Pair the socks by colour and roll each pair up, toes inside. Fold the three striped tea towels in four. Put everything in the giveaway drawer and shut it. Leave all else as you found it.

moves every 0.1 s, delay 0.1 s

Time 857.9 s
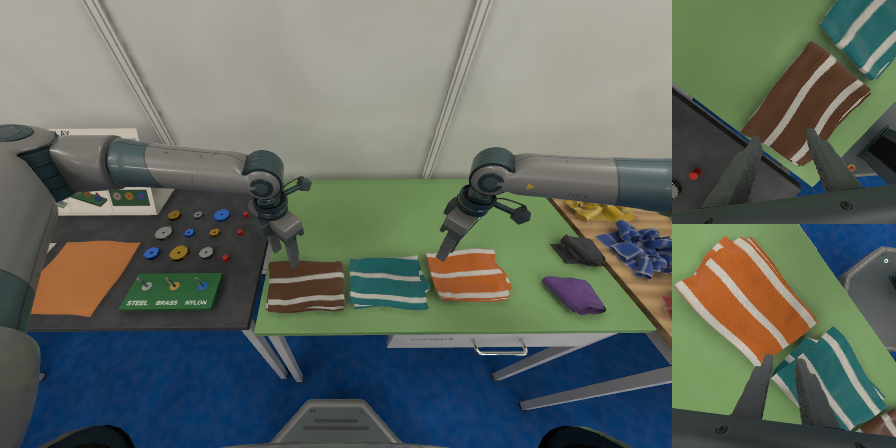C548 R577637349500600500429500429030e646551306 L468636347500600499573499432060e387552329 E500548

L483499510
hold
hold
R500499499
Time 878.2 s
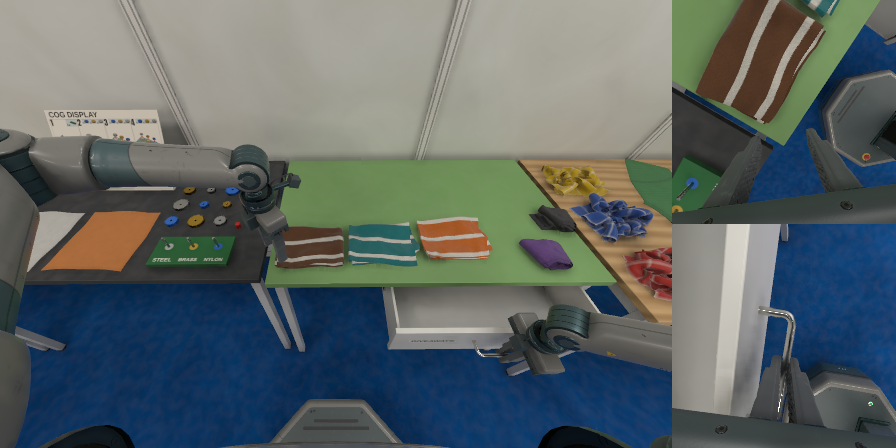C548 R622695300500600504502504400010e667571253 L462637351500600499566499425060e382552325 E500548

R501501465496501500500
R501501465495501500500
R501501465
R501501466
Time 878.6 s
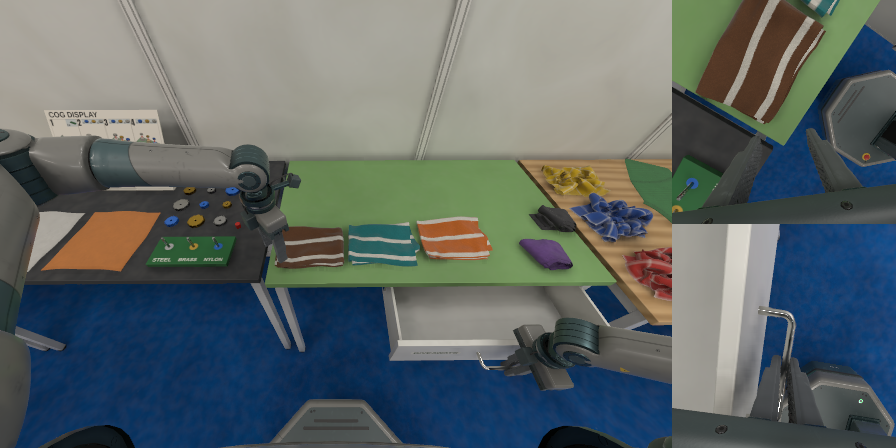C548 R622695293500600502502502400010e668570251 L462637351500600499566499425060e382552325 E500548

R501501472
R501501480497501500500
hold
hold
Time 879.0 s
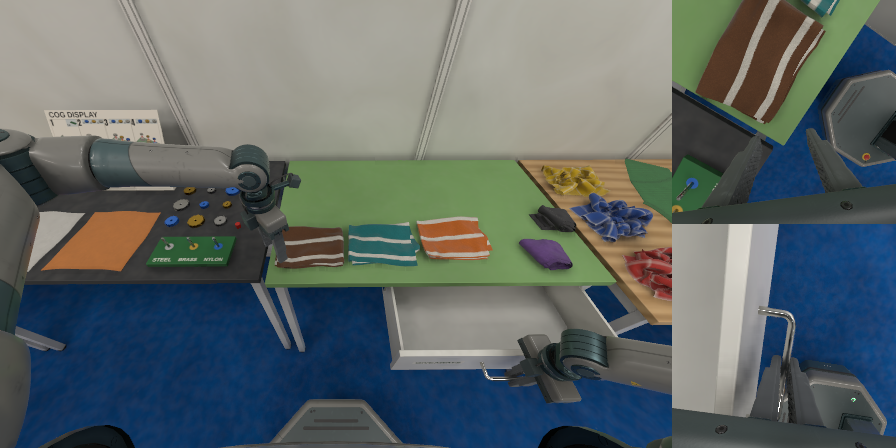C548 R622695288500600501502501400010e668568249 L462637351500600499566499425060e382552325 E500548

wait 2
R501501490
R501501488
R501501486
R501500484
R501500483
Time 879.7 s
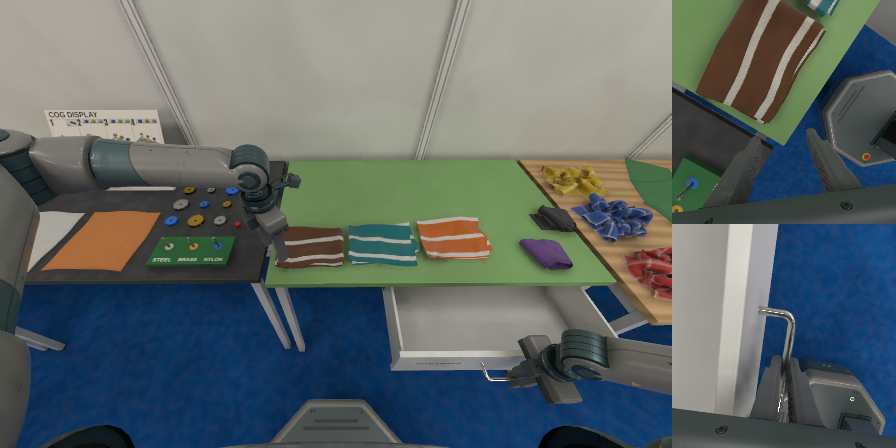C548 R622695287500600501502501400010e669567248 L462637351500600499566499425060e382552325 E500548

R501500483
R501500483
R501500483
R501500483
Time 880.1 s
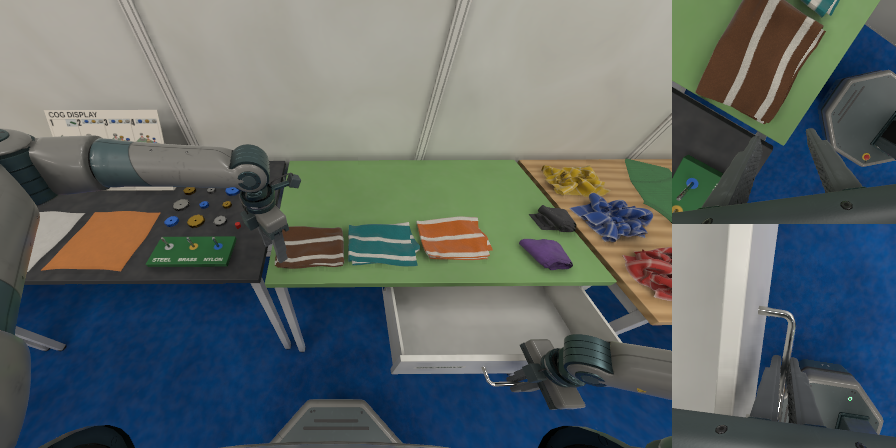C548 R622695284500600500502500400010e669567247 L462637351500600499566499425060e382552325 E500548

R501500483
R501500483
R501500483
R501500482
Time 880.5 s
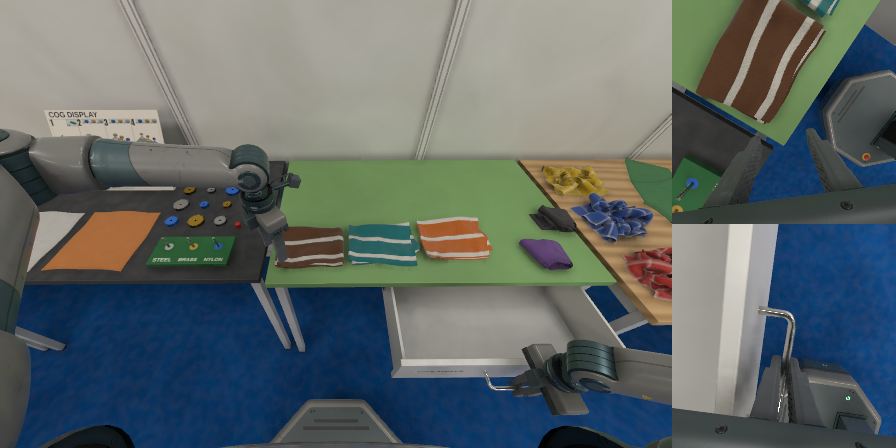C548 R622695282500600501502500400010e669566247 L462637351500600499566499425060e382552325 E500548

R501500482
R501500482
R501500483
R501500483
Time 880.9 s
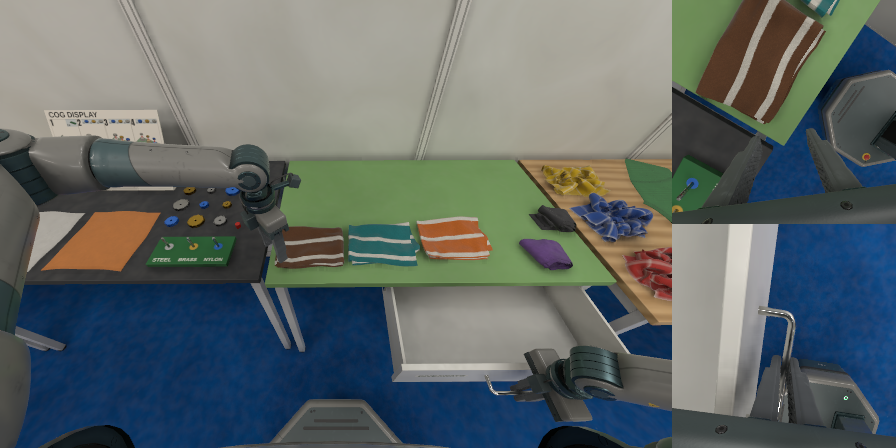C548 R622695279500600501502501400010e669565246 L462637351500600499566499425060e382552325 E500548

R501500483
R501500483
R501500482
R501500483
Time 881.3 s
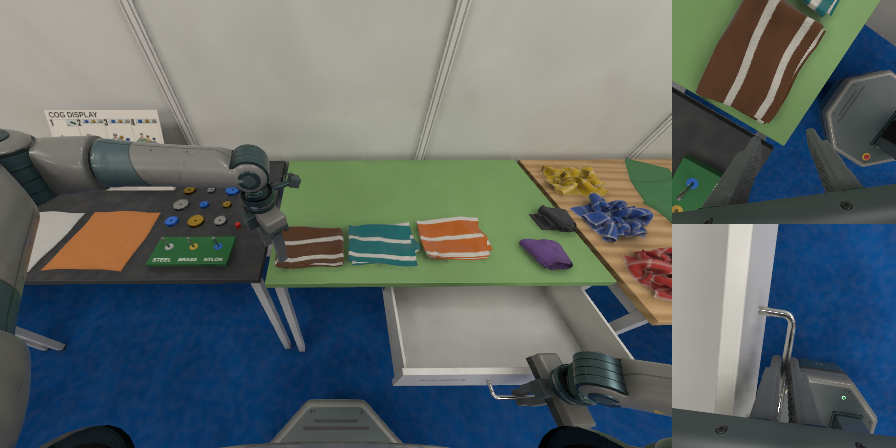C548 R622695277500600501502501400010e669564245 L462637351500600499566499425060e382552325 E500548

R501500483
R501500483
R501500483
R501500483
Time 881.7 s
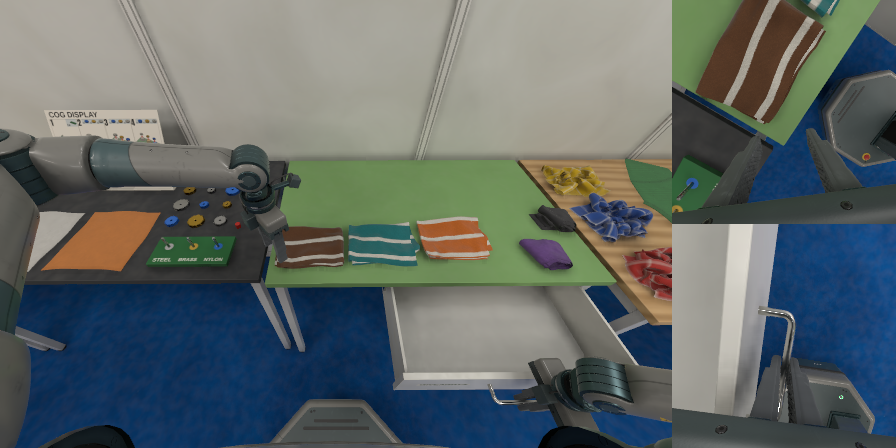C548 R622695274500600500502500400010e669564244 L462637351500600499566499425060e382552325 E500548

R502500483
R502500483497501500500
R502500482
R502500482
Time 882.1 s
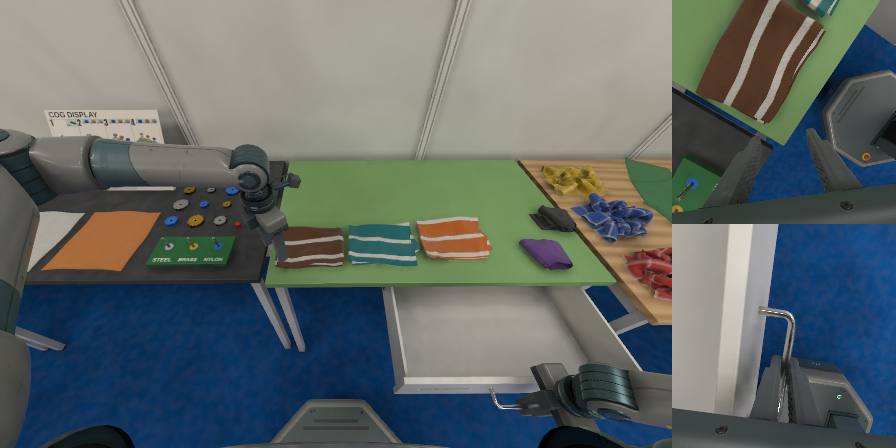C548 R622695272500600500502500400010e670563244 L462637351500600499566499425060e382552325 E500548

R502501482
R502501483
R502501483
R502501483
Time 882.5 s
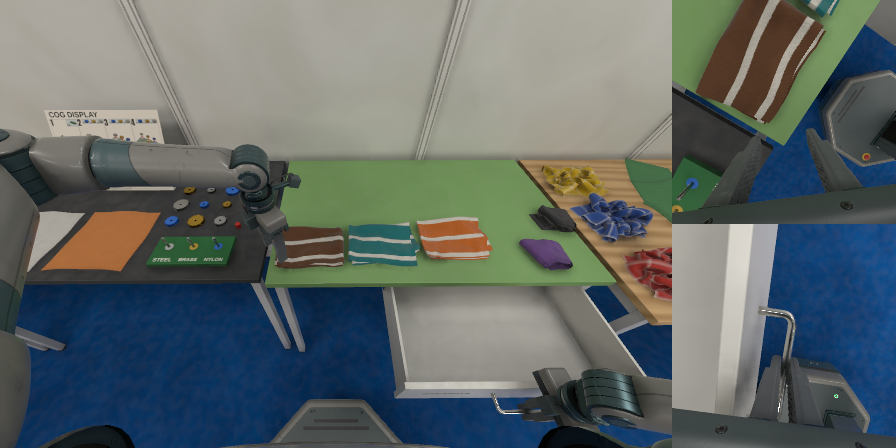C548 R622695269500600500502500400010e670562243 L462637351500600499566499425060e382552325 E500548

R502501482
R502501482
R502501482
R502501483
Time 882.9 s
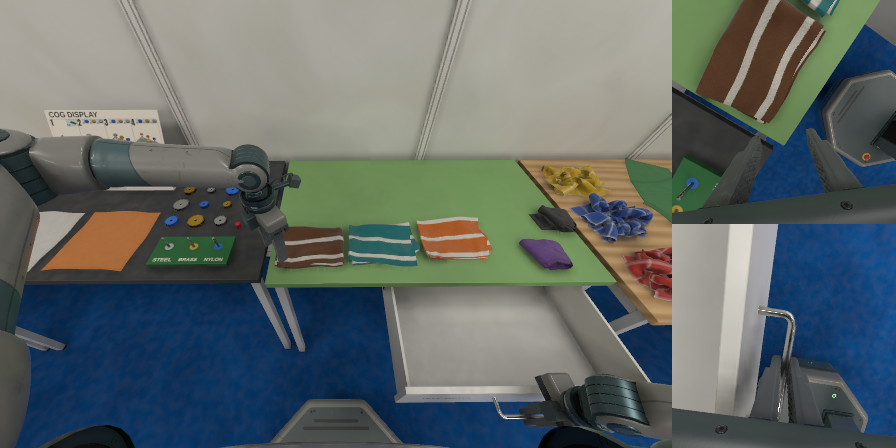C548 R622695267500600500502500400010e670562242 L462637351500600499566499425060e382552325 E500548

R502501483
R502501483
R502501483
R502501482
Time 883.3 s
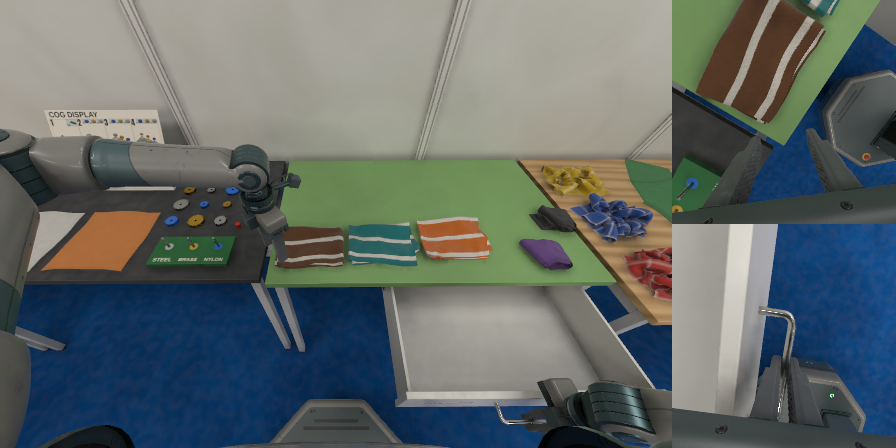C548 R622695264500600500502500400010e670561242 L462637351500600499566499425060e382552325 E500548

R502501482
R502501482
R502501482
R502501482
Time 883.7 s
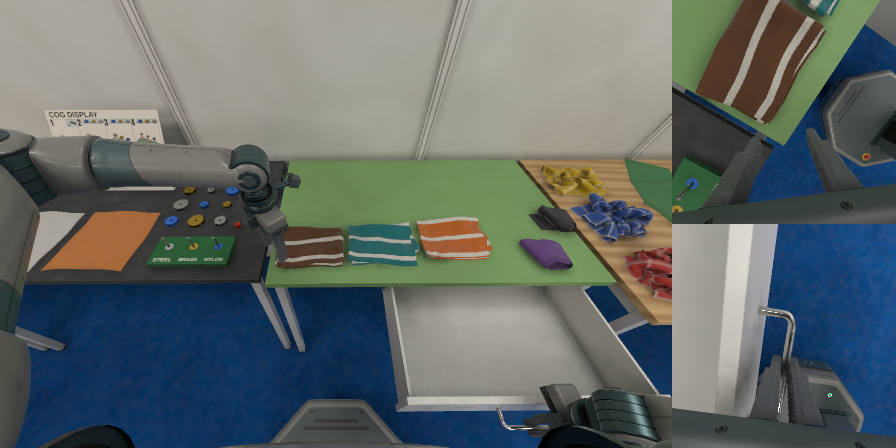C548 R622695262500600500502500400010e670560241 L462637351500600499566499425060e382552325 E500548

R502501483
R502501483
R502501483
R502501482
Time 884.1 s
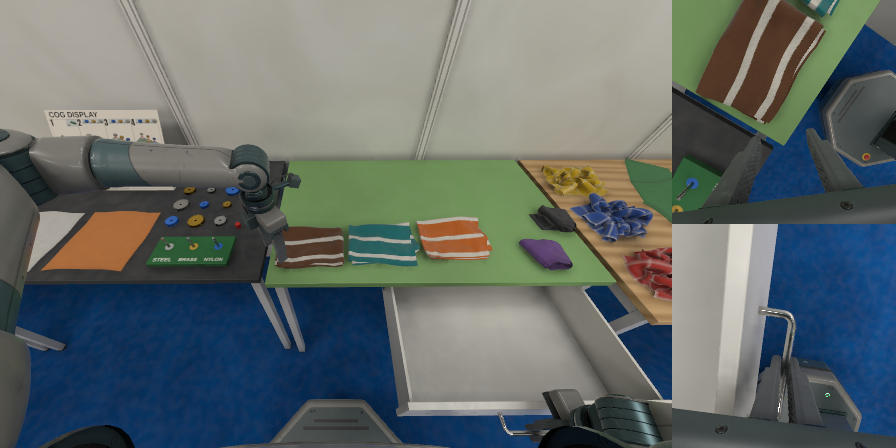C548 R622695260500600500502500400010e670560241 L462637351500600499566499425060e382552325 E500548

R502501482
R502501482
R502501483
R502501483
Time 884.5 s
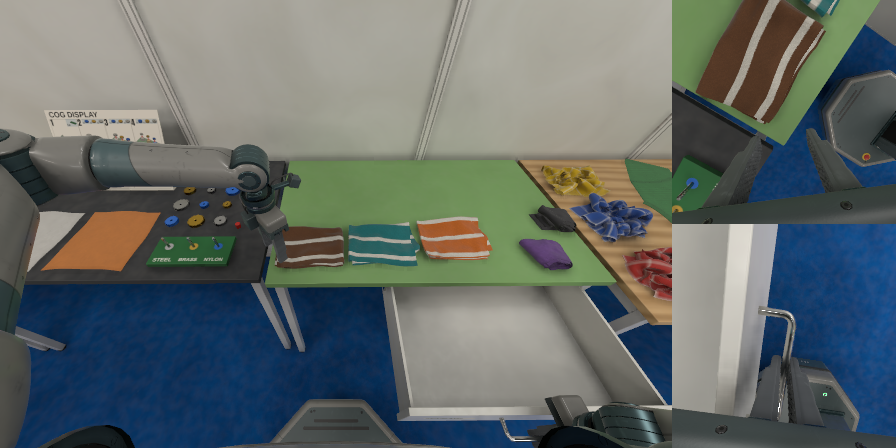C548 R622695257500600500502500400010e670560241 L462637351500600499566499425060e382552325 E500548

R503501483
R503501482
R503501482
R503501482
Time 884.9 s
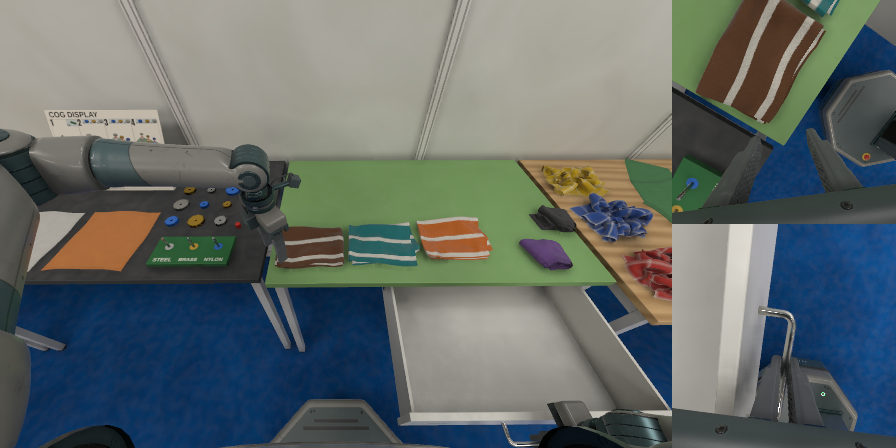C548 R622695254500600500502500400010e670559240 L462637351500600499566499425060e382552325 E500548

R503501484
hold
hold
hold
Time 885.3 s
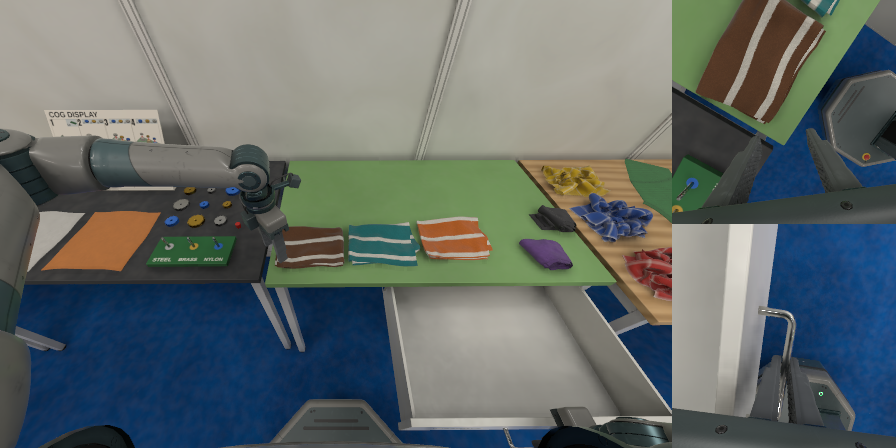C548 R622695252500600500502500400010e670559240 L462637351500600499566499425060e382552325 E500548

hold
R502501492498501500510
R502501494498501499518
hold
R499498501
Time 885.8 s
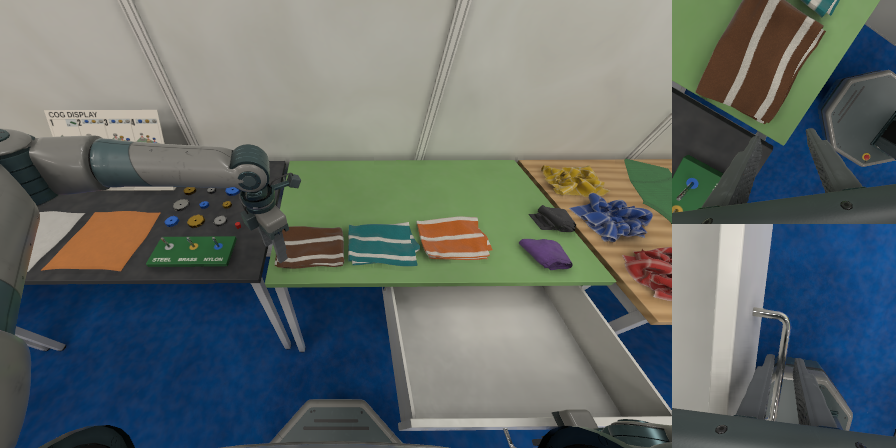C548 R623696251500600498502498400028e670559240 L462636351500600500566499425060e382552326 E500548

R498490501
R498481500
R499471499
R500464498500500500503
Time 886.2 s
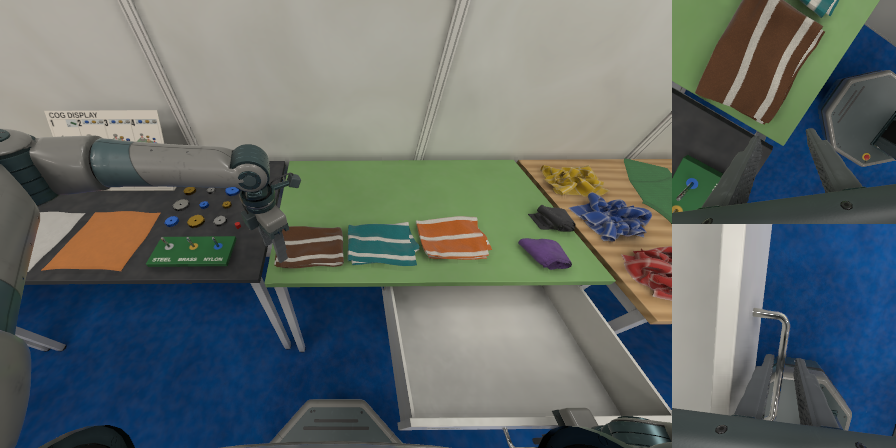C548 R623692251501600498501498400028e670555239 L462637351500600499566499425060e382552326 E500548

R503460498e500461484
R507459499e498458482
R513460500e496456479
R517461501500500500504e495452480
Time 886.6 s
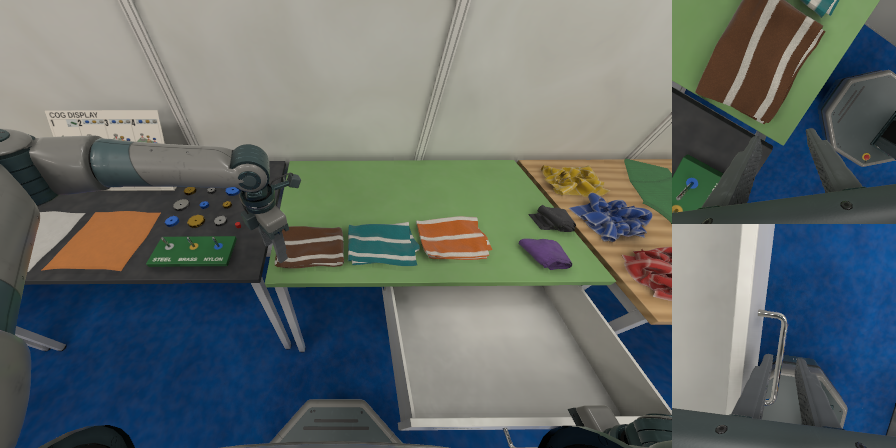C548 R624680251501600498501498400031e670542234 L462636351500600499566499425060e382552326 E500548

R518463502
R517465504500501500503
R512468511500504500500
R507471520500507500504
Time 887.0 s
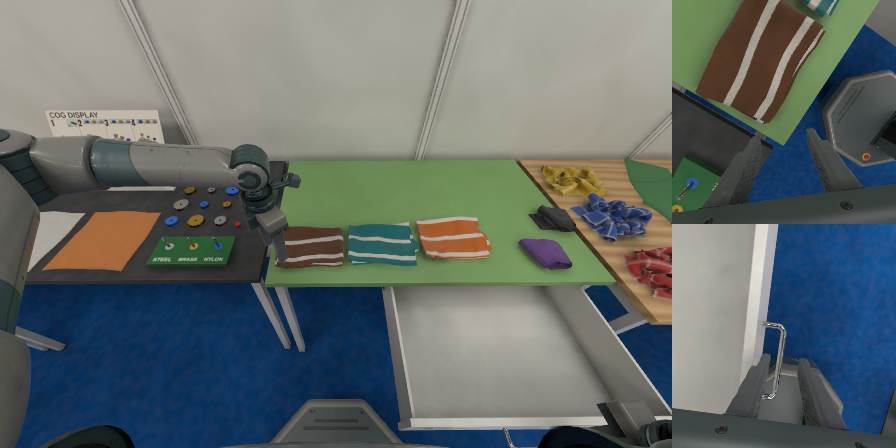C548 R630669253501600498501498400038e667528229 L462637352500600500566499425060e382552326 E500548

R504475534500509500500
R503478546500510500503
R502479554501510500500
R500480556501510500503
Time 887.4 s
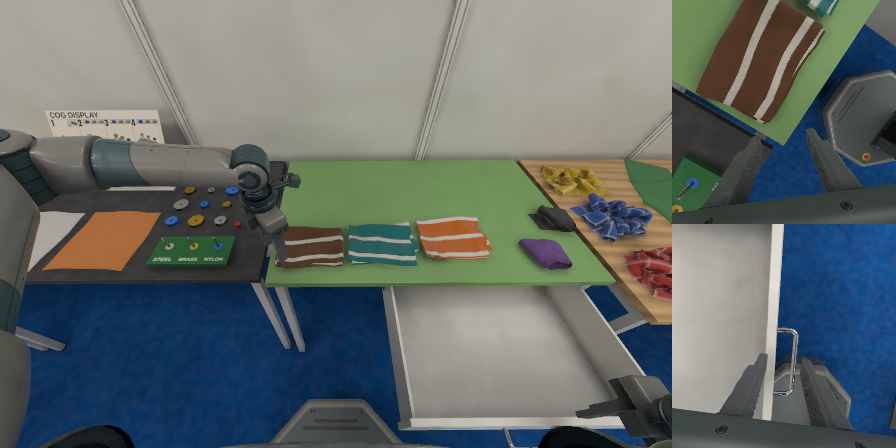C548 R632661264500600497491497400045e667525230 L462637352500600500566499425060e382552326 E500548

R497481554501512500500
R495481550500514500503
R493482547500515500500
R490482545500515500503
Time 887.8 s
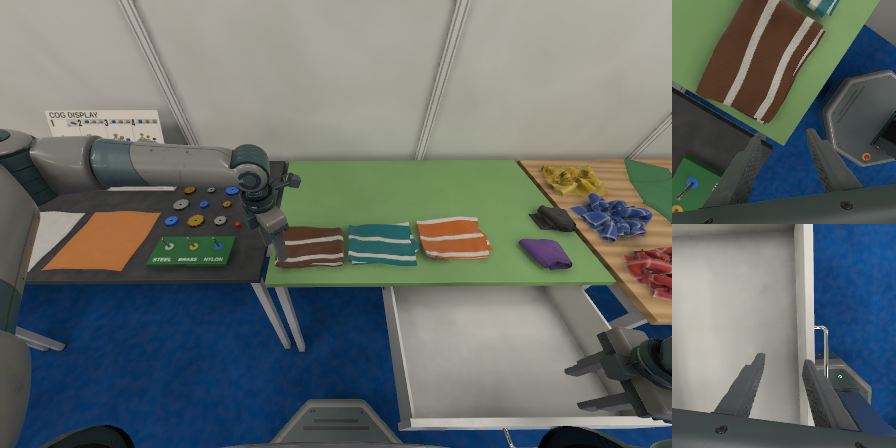C548 R631655281500600497478498403051e668530233 L462637351500600500566499425060e382552326 E500548

R487484544501515500500
R484484544501515500503
R481485543501516500500
R479485542501516500503
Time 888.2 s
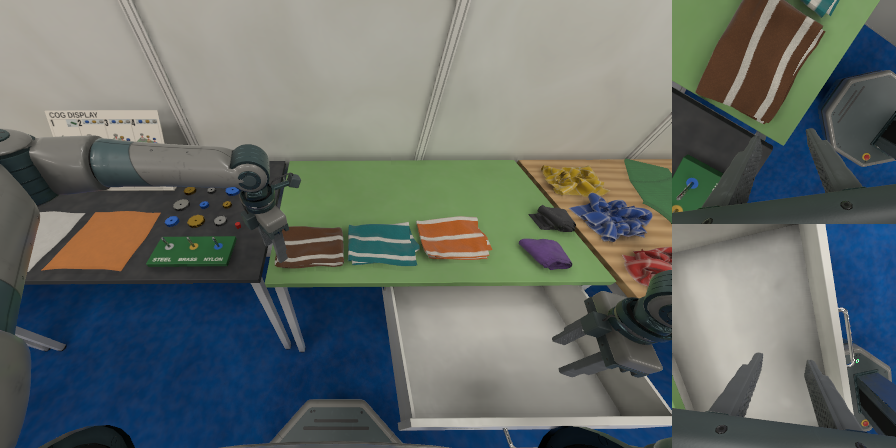C548 R628651293499600498464497407057e669537236 L462637351500600500566499425060e382552326 E500548

R476487541500516500500
R476488539500515500500
R482491528500511500500
R489494515
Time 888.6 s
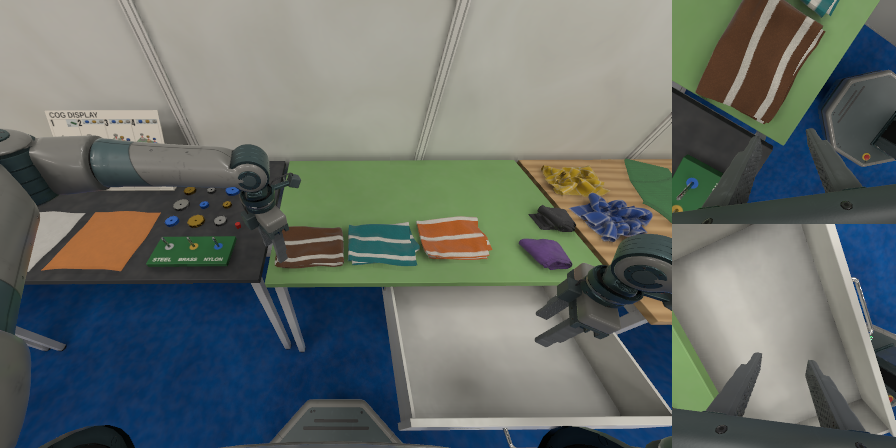C548 R621647307499600498448497415060e670551244 L462637351500600500566499425060e382552326 E500548

hold
hold
hold
hold
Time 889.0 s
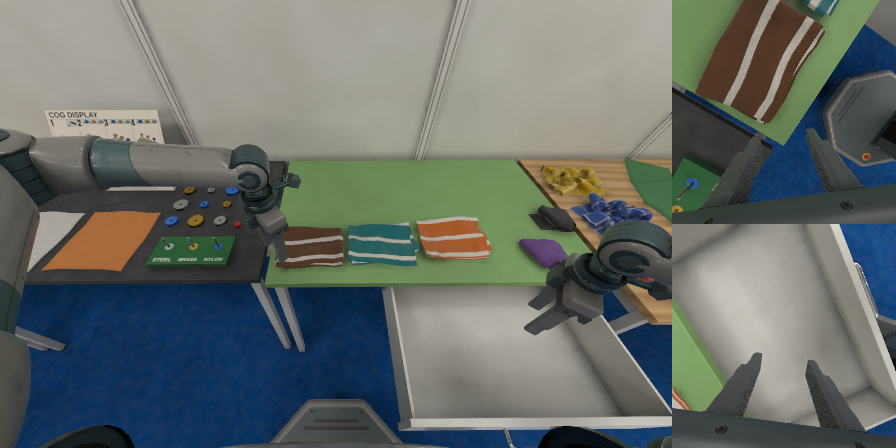C548 R618645311499600498443497418060e670555247 L462637351500600500566499425060e382552326 E500548

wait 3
R499499499
hold
hold
R492497516500504499500 L499500500500497500500
R486495532500508499500 L499501501500495500500
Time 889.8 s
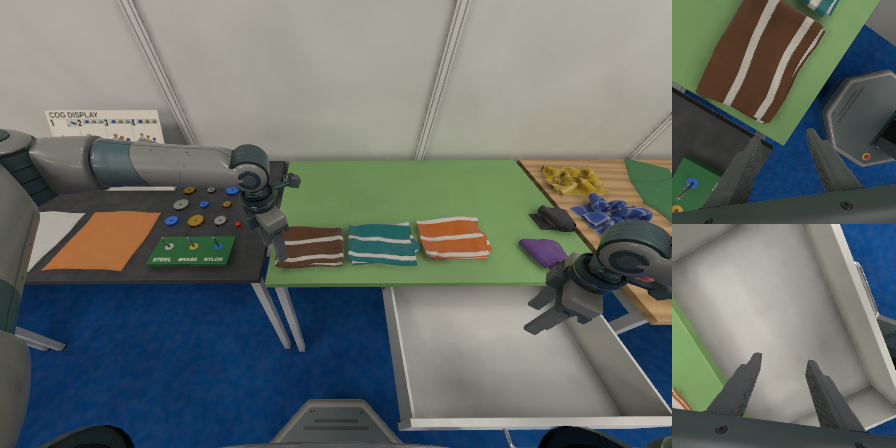C548 R618645312499600498443498418060e670556248 L462637351500600500567499425060e382552326 E500548

R480494545501512499500 L500502502500493500500
R477493549500513499500 L500502503500492500500
R475493549501513499500 L501502503500491500500
R474493548501513499500 L501502503501491500500
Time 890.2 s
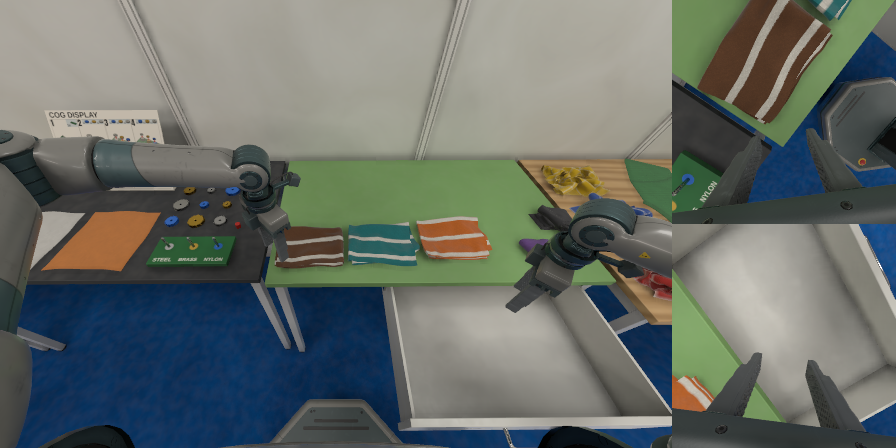C548 R611644326499600498432498426060e665572262 L462637352500600499573499431060e383553326 E500548

R473494547501513499500e476536551 L501503502501491500500
R472495546501514499500e474530552 L501503502501492500500
R471496545501514499500 L501503503500492500500
R470496543501514499500 L502503503500492500500
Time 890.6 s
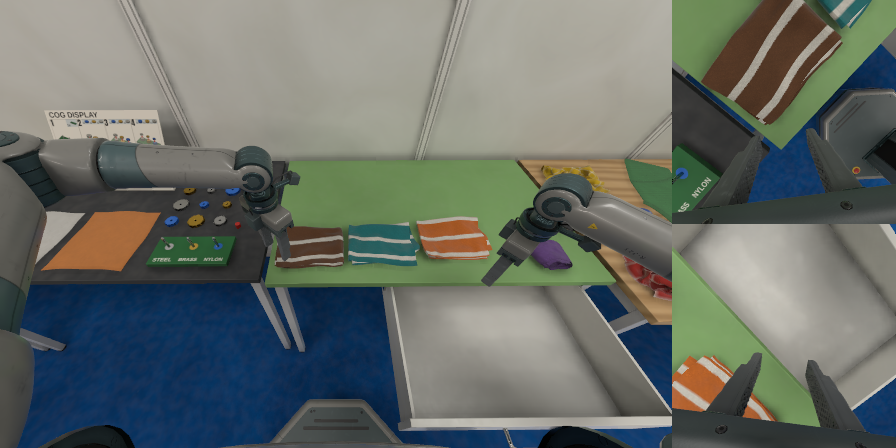C548 R604643340500600499423499436060e660580273 L462638353500600500578500438060e383553326 E500548

R469496542501513499500 L502503503500491500500
R468496540501513500500 L502503502500491500500
R467497538501513500500 L502504502500492499500
R466498537501513499500e469505543 L503504502500492499500
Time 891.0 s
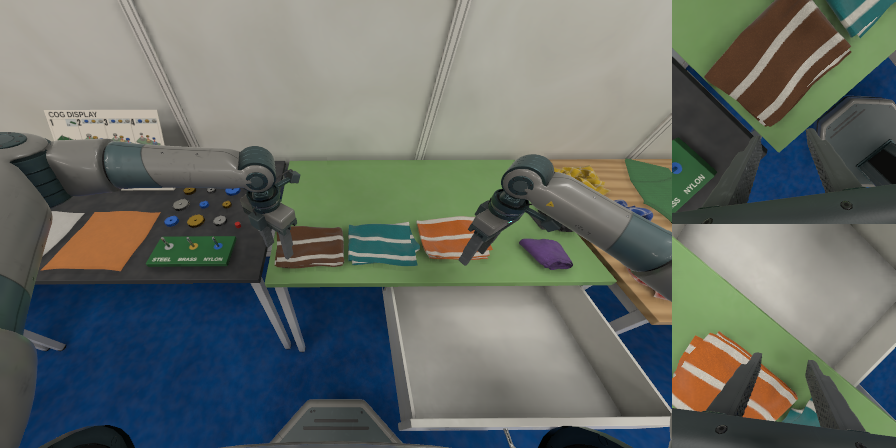C548 R595642353500600499414499448060e651587288 L463639354500600500584500445060e385554327 E500548

R466498536501513499500e469501542 L503504502500492500500
R465498534501513499500e469499540 L503504502500491500500
R464499533501512500500e469496539 L503504502500491500500
R463499532501510500500e468495538 L503504503501491500500
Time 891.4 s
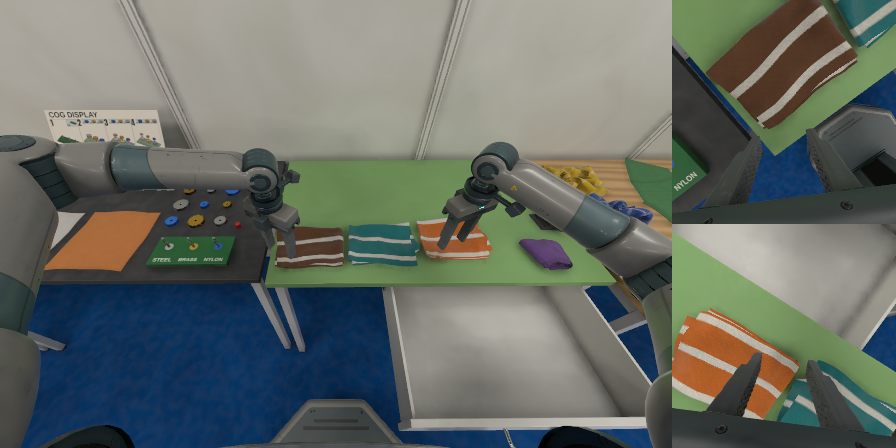C548 R584642365500600499408500461060e641588301 L464641355500600499588500453060e386556327 E500548

R461500532501509500500 L504504503501490500500
R459501532501509500500 L505505502500490500500
R456502532501508500500 L505505502500490500500
R454503532500508500500 L505505502500490500500
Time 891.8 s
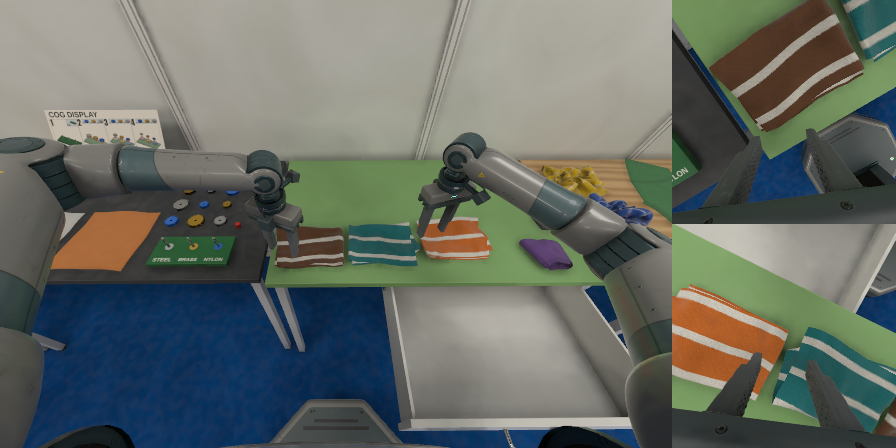C548 R570642376500600499404500472060e627588315 L466643356500600500593500464060e388557329 E500548

R453504531500508500500 L506505503500490500500
R452504529501508500500 L507506503500490500500
R451505527501508500500 L508506502500490500500
R451506524501508500500 L509506502501491500500
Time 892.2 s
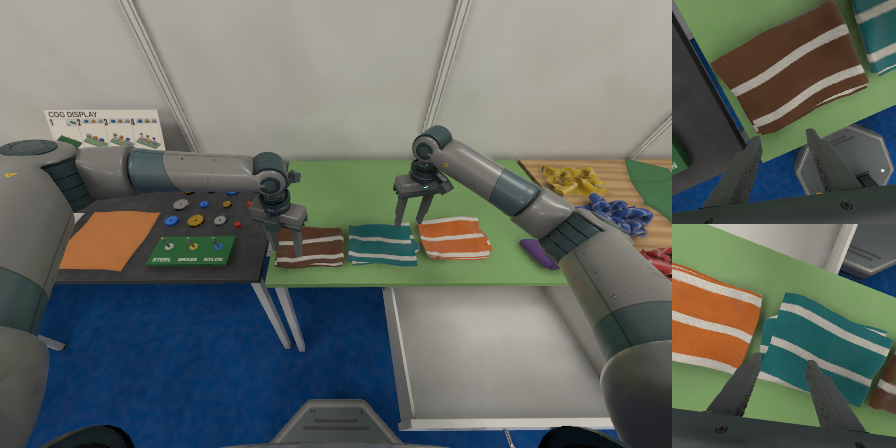C548 R557644385500600499402500480060e616589323 L468645357500600499596500474060e390559329 E500548

R452506522501508500500 L509506502501490499500e510503505
R452506518501508500500 L510507502501490499500e510503505
R453507514501508500500 L510507502500490500500e510505505
R454507509501508500500 L512507502500491500500
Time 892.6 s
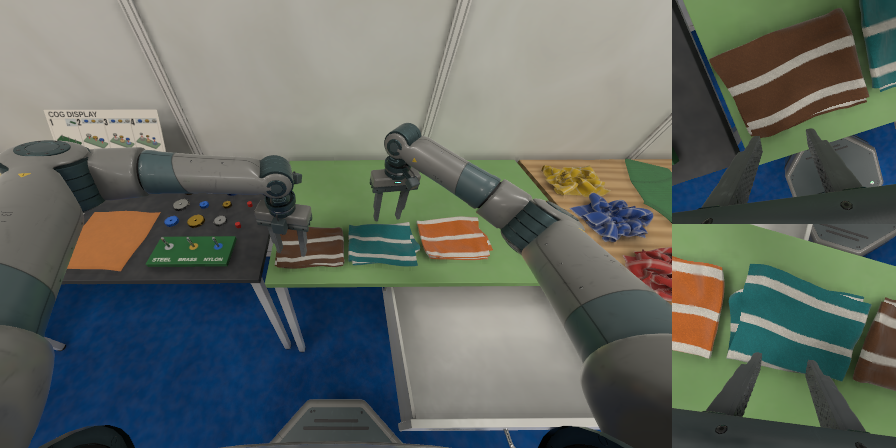C548 R539646393500600499401500490060e597590331 L471648359500600500599500486060e393560331 E500548

R455507505 L514507502500492500500
R455508503501504500500 L517508503500494500500
R453509501 L522509503500495500500
R452511501 L526510503500496500500
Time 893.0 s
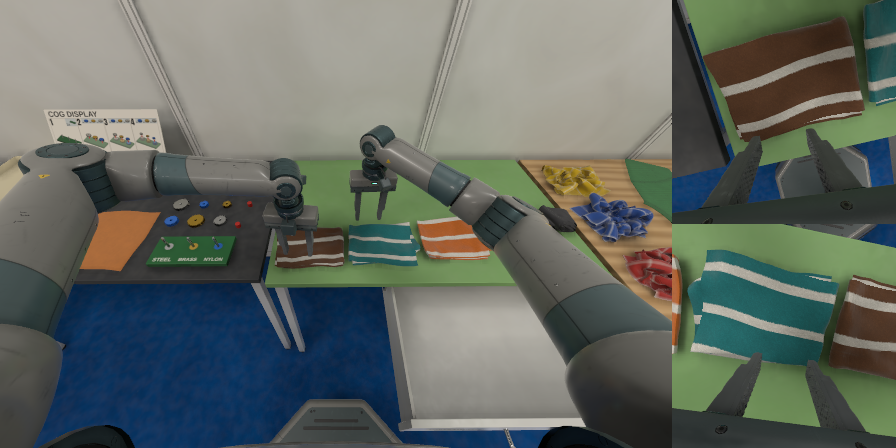C548 R527649394501600499400501495060e588590334 L476650359500600500600500493060e397562333 E500548

R452512500500501500500 L530511502501496500500
R453514500500501500500 L532512502501497500500
R456514499 L532512502501497500500
R460513499501501500500 L531511502500496499500e531509509
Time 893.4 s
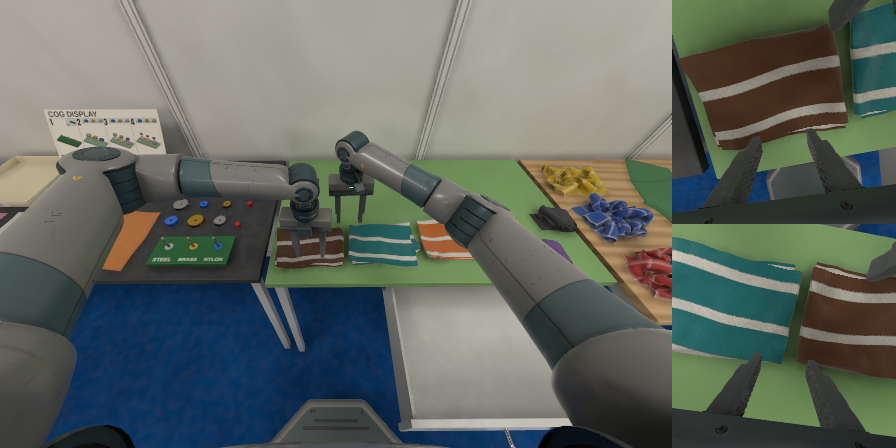C548 R510654394501600499400501496060e571591336 L486654361500600500600500497060e408566336 E500548

R467512499501502500500 L526511502500496499500
R473511499 L522510501500496500500
R480510499 L517510501
R485509498 L513509501
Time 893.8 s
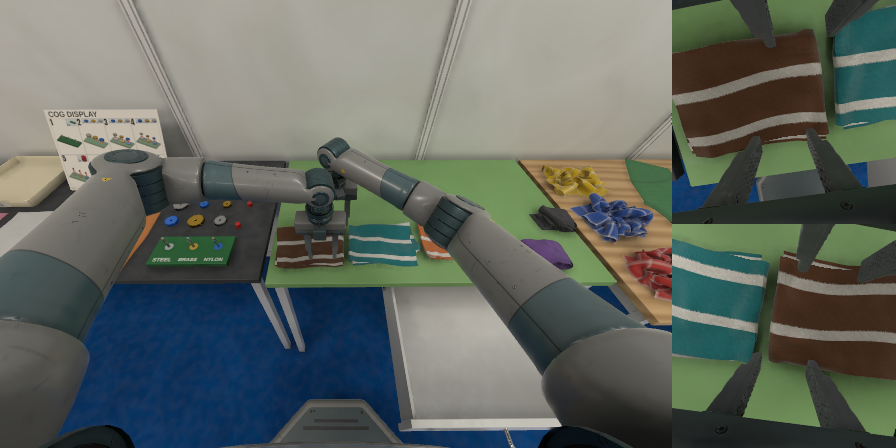C548 R500658394501600499400501498060e562592336 L494658362500600500600500502060e415569338 E500548

R490509497 L510508501
R492508497 L508507501
R494507497 L507507501
R496506497 L505506500
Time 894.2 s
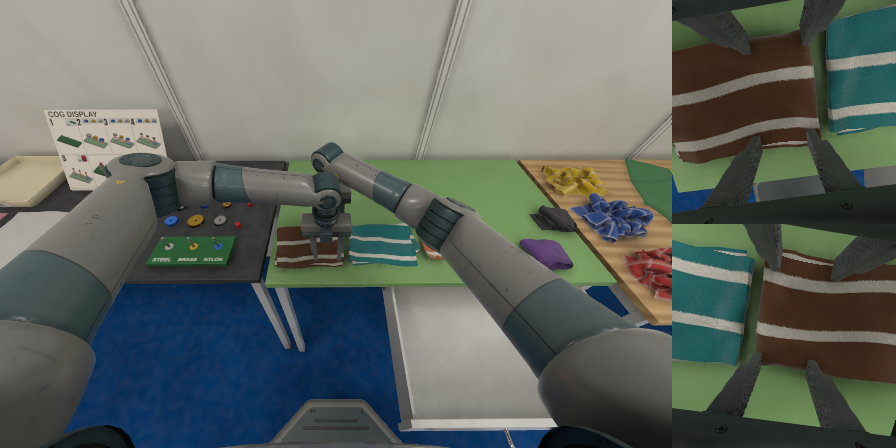C548 R497661394501600499400501498060e559593336 L496661362500600500600500502060e418571339 E500548

R498504497 L503504500
R499502497
hold
hold
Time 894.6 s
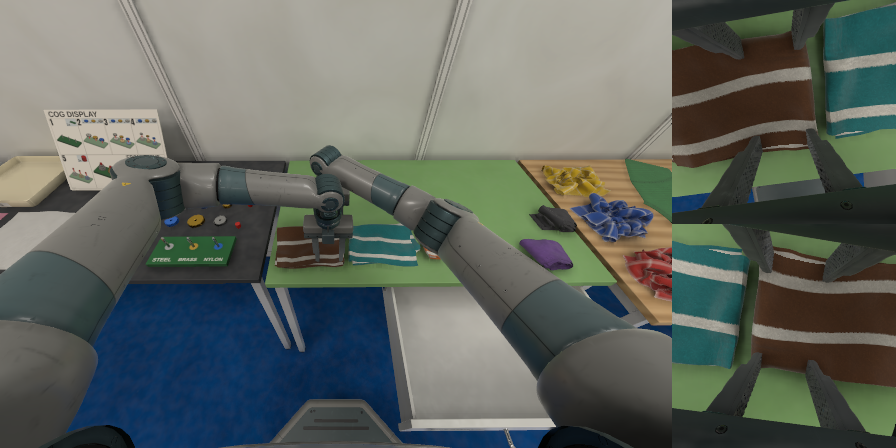C548 R496662393501600500400501498060e558594335 L497662363500600500600500502060e419572339 E500548

hold
hold
hold
R501499499
R502498499
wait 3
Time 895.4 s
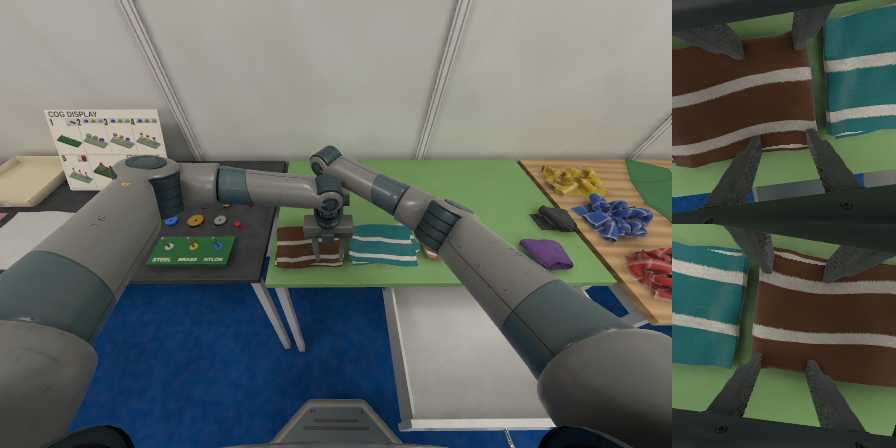C548 R497662393501600500400501498060e559594336 L497662363500600500600500502060e419572339 E500548

hold
R500502499 L500502499
R499504499 L499504499
R498506499500500501500 L498507499500500499500
R498506499 L498507499
R499504499501500501500
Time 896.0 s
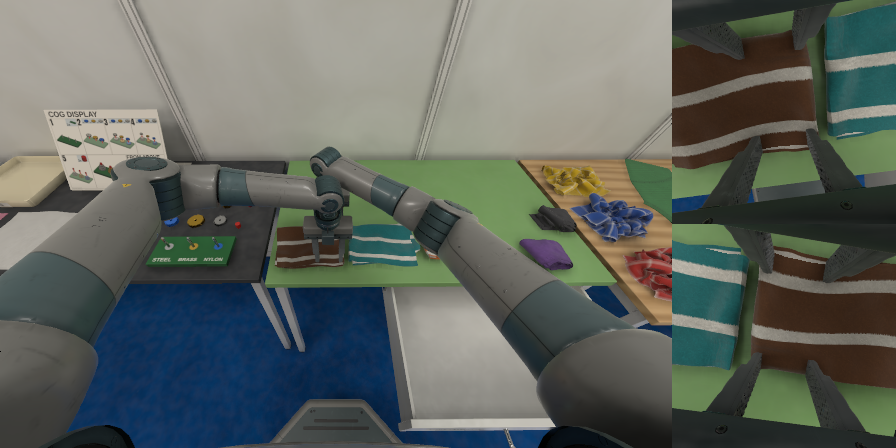C548 R496664394500600499400500498060e558594335 L497664363500600500600500502060e418573339 E500548

hold
hold
hold
hold
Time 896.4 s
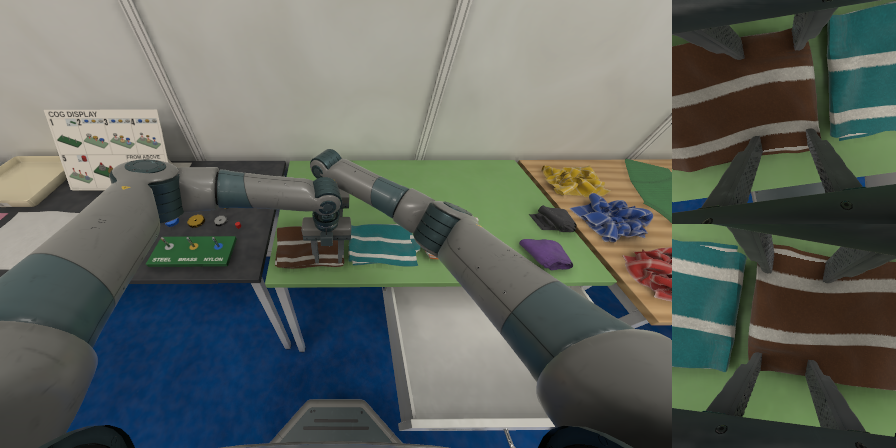C548 R496665394500600500400500498060e558595335 L497664363501600500600499502060e418573338 E500548

R500501499 L500501499
R500502499 L500502499
R500503499
R501503499 L500502499
hold
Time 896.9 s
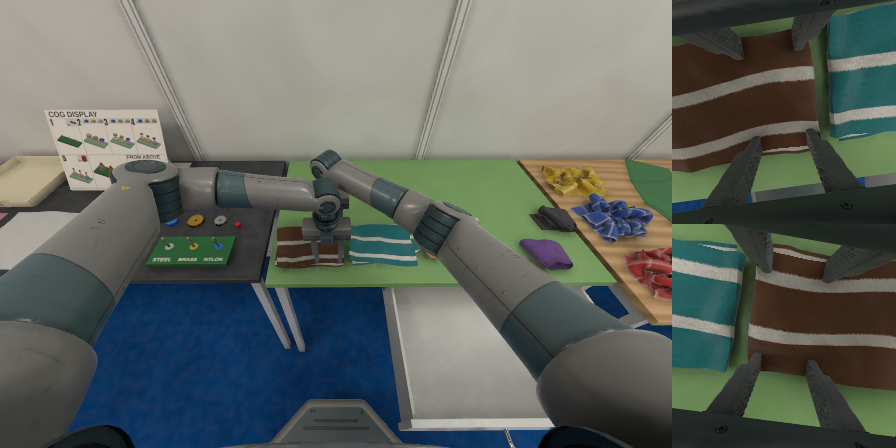C548 R496665394500600500400500498060e558595335 L497665363501600500600499502060e418573339 E500548

L500503498
hold
R501502499500500500492 L500503498500500501491
hold
R500503499
